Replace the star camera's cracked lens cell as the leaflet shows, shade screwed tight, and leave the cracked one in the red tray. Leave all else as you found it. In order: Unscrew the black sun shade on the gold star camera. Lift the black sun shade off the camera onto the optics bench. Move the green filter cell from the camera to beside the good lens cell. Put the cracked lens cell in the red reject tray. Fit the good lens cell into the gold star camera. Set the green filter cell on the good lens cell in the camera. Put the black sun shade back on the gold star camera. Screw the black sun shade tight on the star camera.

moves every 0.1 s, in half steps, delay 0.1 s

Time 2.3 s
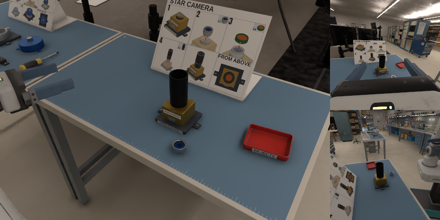C540 R442580379583506555555484418110e442520291

hold
R504502502500504502500
R512504505500510506500
R523508511499516512500
R529512516499522518496
R533516518501526522500
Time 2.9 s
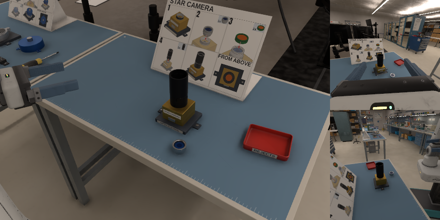C540 R446582381587512547548487413107e441521293

R535518520501528524500
R537516520501530524500
R537514520501530524497
R533514520503528524500
R533514520505528524500
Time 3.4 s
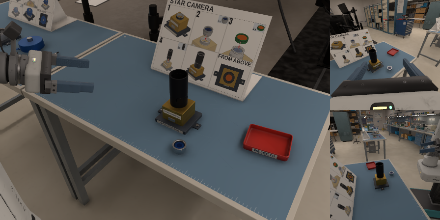C540 R456586386592532522525496403103e440522300

R533514520505530524500
R533514520505530524497
R531514522505528524500
R531512522507528524500
R531512522507528524500
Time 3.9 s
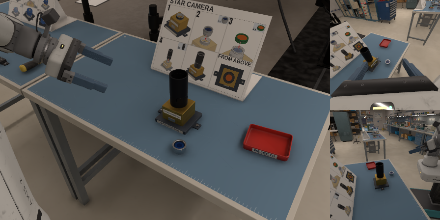C540 R464590391587550502500504400100e440524309

R531514524509528524497
R531514524509528522500
R529512524509528522500
R530512526511528521500
R530512526513528523497
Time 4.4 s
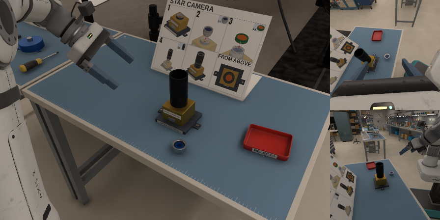C540 R474594398570569484469509405097e444527318

R532512528513528523500
R532512528513528521500
R532514528513528521500
R532514530513528521497
R532512530515528521500
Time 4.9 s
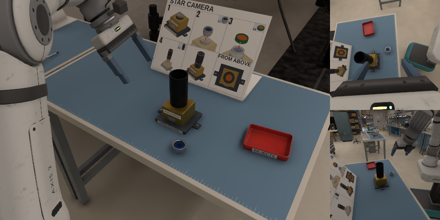C540 R482597406548585477442511419091e450530327

R532512532515528519500
R534514532515528519500
R536516534517528519496
R536514534519528519500
R536514534519526519500
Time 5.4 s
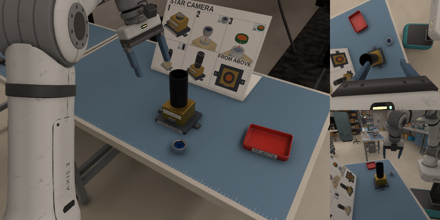C540 R492601415526595481421509439087e458535335

R538514534517526519500
R538516534519528519500
R536514532519526517500
R534512528517522515497
R527510523513518511500
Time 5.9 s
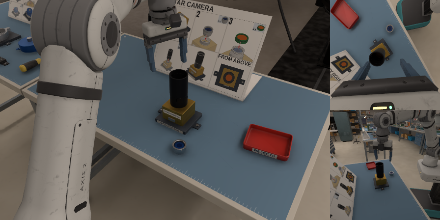C540 R502605424506600494408503462087e468540339

R521510517510512507500
R511504509506506506500
hold
hold
R500500500
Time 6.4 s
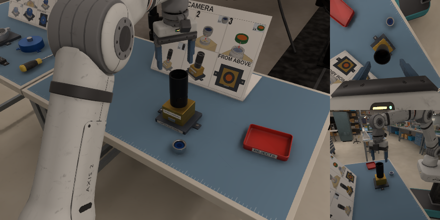C540 R506607427499600500405499469084e472542341

hold
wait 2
R504520498502500500495
R508542498502502500488
R512560495
R512568495
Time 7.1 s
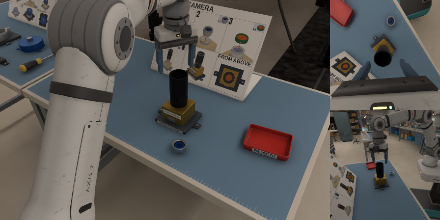C540 R507612426500600500405500470081e472542340

R510558495
R504540498
R500520498
hold
hold
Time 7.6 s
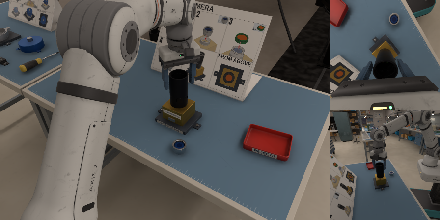C540 R508625426499600500405500470072e474543342

R500498500500500498474
hold
R500500500
hold
hold
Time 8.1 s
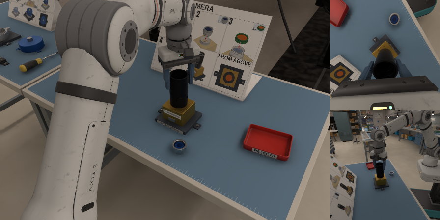C540 R508625426500600500405500470059e474543342

hold
hold
hold
R502500500500454500500
R502500500500408500500
R502500500500390500500
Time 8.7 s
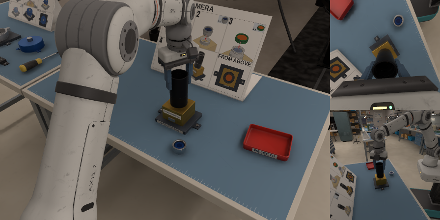C540 R508625426500600500414500449057e474543342

R502500500500390500500
R502500500500390500500
R502500500500390500500
R502500500502390500500
R502500500502390500500
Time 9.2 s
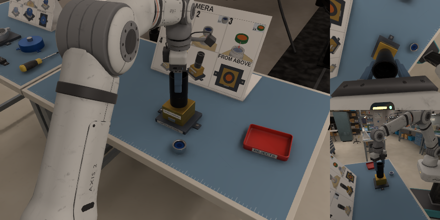C540 R508625426500600500489500401057e474544342

R502500500502390500500
R502500500502394500500
R502500500502416500500
R502500502502444500510
R502500502502470500509
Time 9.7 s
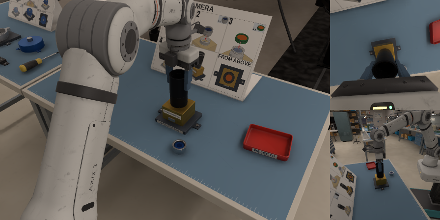C540 R508625426500600499577499436057e474544343

hold
R500500500
hold
hold
hold
R500500500500544502500
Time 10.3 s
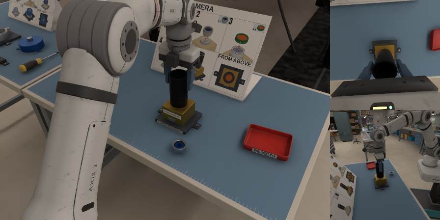C540 R509625426500600500582499443066e474544342

R500500500500590502500
R500500500500606500500
R500498500498608500500
R500498498498608500500
R500500500498608500500
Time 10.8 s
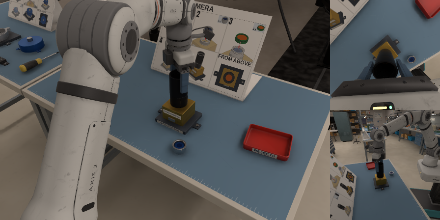C540 R508625426500600500523500403066e474544342

R498500500500608500500
R498500500500606500500
R500500498498606500500
R500500500498608500500
R500500500500608500500
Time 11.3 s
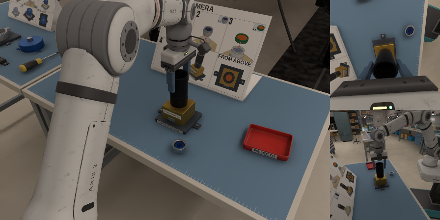C540 R508625426500600500429500429066e474543342

R500498500500608500500
R500498500500608502500
R500500500498608502500
R500500500498606500500
R500500500500606500500
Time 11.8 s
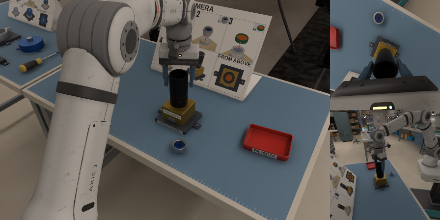C540 R508625426500600500403500523066e474544342

R500500500500608500500
R500498498498608500500
R500500500498608500500
R500500500500608500500
R500500500500608500500
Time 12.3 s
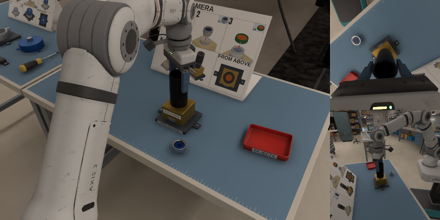C540 R508625426500600500469501595066e474544342

R500498500500606500500
R500500500500606500500
R500500500500608500500
R500500500500608500500
R500500500500608500500
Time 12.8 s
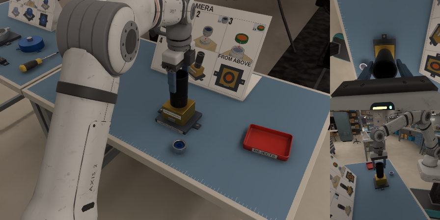C540 R509625426500600500564500577066e474544342

R500500498500608502500
R500498498500600502500
R500498500500562500500
hold
hold
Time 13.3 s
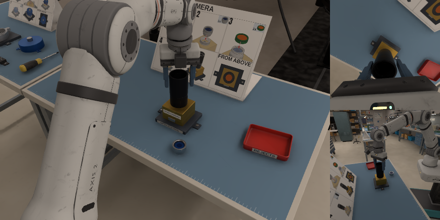C540 R509625426500600500600500500066e474543342

R500500500500500500480
hold
hold
hold
hold
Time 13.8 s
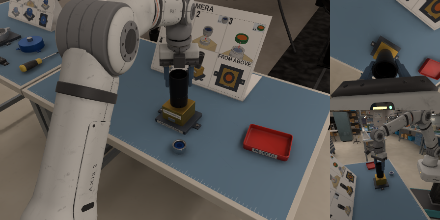C540 R508625426500600500600500499058e474543342

hold
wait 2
R502500498500456500500
R502500498500412500500
R502500500500396500500
R502500500500396500500
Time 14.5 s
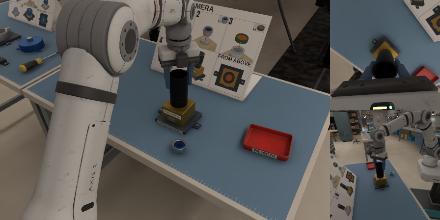C540 R508625426500600500595500530058e474543342

R502500500500394500500
R502500500502394500500
R502500500502394500500
R502500500502394500500
R502500500502394500500
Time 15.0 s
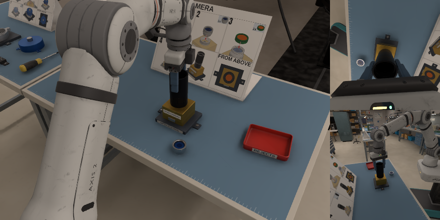C540 R508625426500600499528500596058e474544342

R502500500502394500500
R502500502502394500500
R502500502502394500500
R502500502502396502500
R502500502502396502500
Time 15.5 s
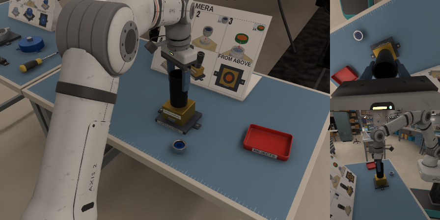C540 R508625425501600499435501576058e474544343

R502500502502394502500
R502500502502394502500
R502500502502394502500
R502500502502394502500
R500500502502394504500
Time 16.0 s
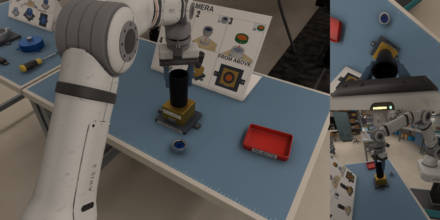C540 R508625425501600499401501488058e474544342

R500500502502394504500
R500500502502394502500
R500500502500396502500
R500500502500396502500
R500500502500396502500
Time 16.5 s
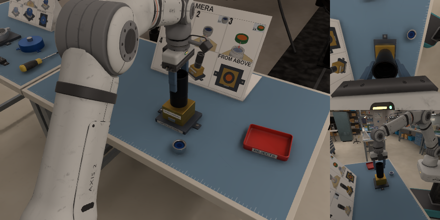C540 R508625426501600500447500415058e474543342

R500500500500396502500
R500500500500396502500
R500500500500396502500
R500500500500398502500
R500500500500420502500
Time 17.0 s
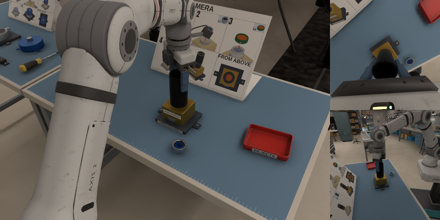C540 R508624426501600500549500413058e474543342

R500500500500446502510
R500500500500472502508
R500500500500490502500
hold
hold
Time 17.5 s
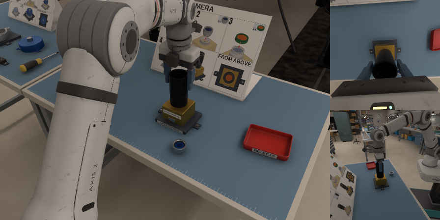C540 R508625426500600500582500443066e474544342

hold
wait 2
R500498500500546500500
R500498500500590500500
R500500498498606500500
R500500498498608500500
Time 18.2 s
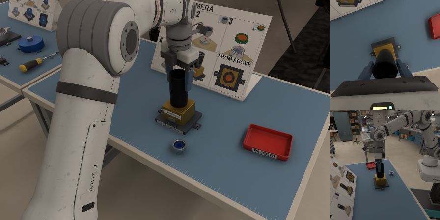C540 R508624426500600500567500426066e474543342

R500500500498608500500
R500498500500608500500
R500500500500608500500
R500500500498608500500
R500500500498608500500
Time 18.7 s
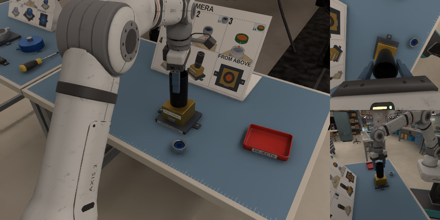C540 R509624426500600500463500407066e474543342

R500500500500608500500
R498498500500608500500
R500498500498608500500
R500500500498608502500
R500500500500608502500
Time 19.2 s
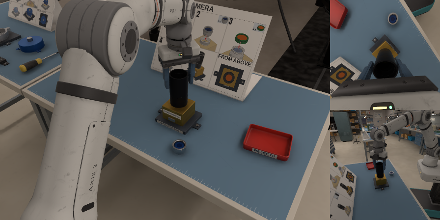C540 R508624426500600500401500484066e474544342

R500500498500608500500
R500500500498606500500
R500500500498606500500
R500500500500608500500
R500498500500608500500
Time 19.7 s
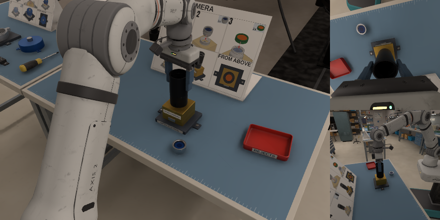C540 R509625426500600500434500575066e474544342

R500498500500608500500
R500500500500608500500
R498500498500608500500
R498500498498608502500
R500500500498608502500
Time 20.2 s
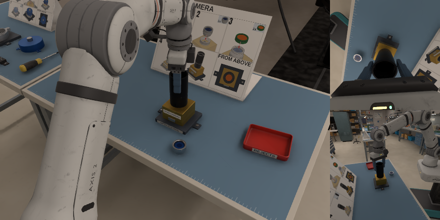C540 R508624426500600500530500595066e474543342

R502500502500608500500
R500498500500608498500
R500498498500608500500
R500500500500600500500
R500500500500562500500
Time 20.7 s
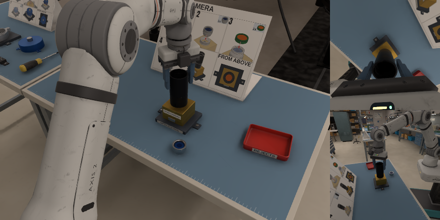C540 R508624426500600500597500525066e474543342

R498500500500522500500
hold
R500500500500500500480
hold
hold
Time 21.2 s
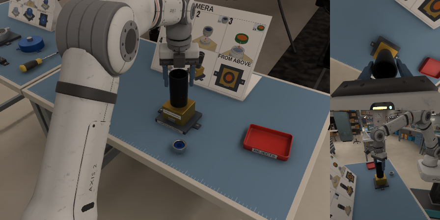C540 R508625426500600500600500496066e474543342

hold
hold
hold
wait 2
R502498500500456500500
R502498500500412500500
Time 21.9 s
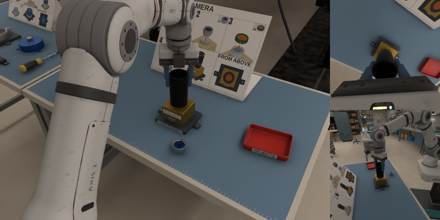C540 R508625426500600500600500501057e474543342

R502498500500396500500
R502498500500394500500
R502498500500394500500
R502498500502394500500
R502498500502394500500
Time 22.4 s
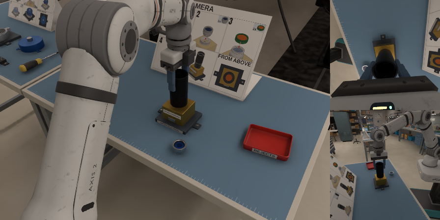C540 R508625426500600500564500577057e474544342

R502498500502394500500
R502498500502394500500
R502498500502394500500
R502498502502394500500
R502498502502394502500
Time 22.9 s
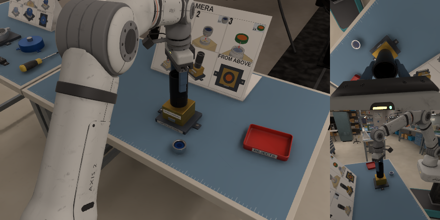C540 R508624426500600499461501592057e474544342

R502498502502394502500
R502498502502394502500
R502498502502394502500
R502498502502394502500
R502498502502394502500
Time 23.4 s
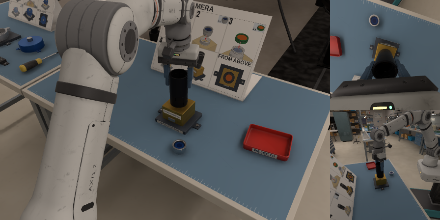C540 R508624425501600499402501518057e474544342

R502498502502394502500
R500498502502396502500
R500498502502396502500
R500498502502394502500
R500498502502394502500
